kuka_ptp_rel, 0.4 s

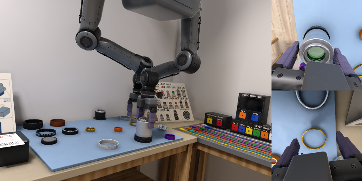R joints -17 -7 -3 94 33 -75 -30, 307 -223 74, 0 0 -100, -2 -100 0, 94. L joints 40 -8 -124 88 -65 -48 -89, 67 -55 93, 0 0 -100, 99 -16 0, 86. Torso joints 761. Base. Camera -604 655 334, 73 -68 -10, -68 -73 9

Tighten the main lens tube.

L: PTP_REL {A1 -5.15, A2 4.28, A3 7.03, A4 -0.19, A5 -2.19, A6 -5.60, A7 20.15}
